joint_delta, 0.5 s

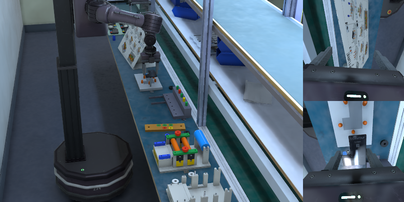R joints 86 37 -113 115 -69 -13 76, 365 -131 115, 0 0 -100, 100 0 0, 66. L joints 149 69 -144 120 -84 17 -142, 391 348 316, 0 0 -100, -100 9 0, 110. Torso joints 778. Base. Camera -97 -2500 1238, 17 86 -48, 98 -19 0

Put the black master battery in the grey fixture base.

R438322504371518487556498 L501499501501499501502500 B500500500
